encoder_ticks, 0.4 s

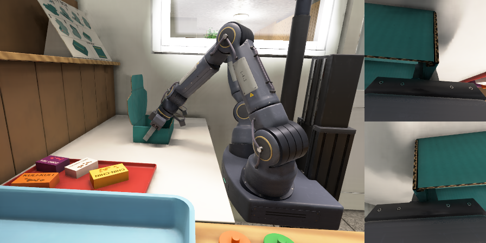R joints 27 19 17 114 -51 18 24, 510 -306 24, 54 2 -84, -3 100 0, 9. L joints -61 50 -26 97 -40 29 76, 506 -76 30, 57 2 -82, -4 100 -1, 9. Torso joints 401. Base. Camera 286 765 323, 8 -97 -25, -100 -9 3
2353,2261,2238,3344,1472,2249,2324,9,1352,2617,1749,3151,1592,2384,2914,9,401,0,0,2048

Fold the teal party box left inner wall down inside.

2294,2258,2204,3359,1435,2250,2391,4,1355,2594,1736,3185,1581,2364,2910,0,400,0,0,2048
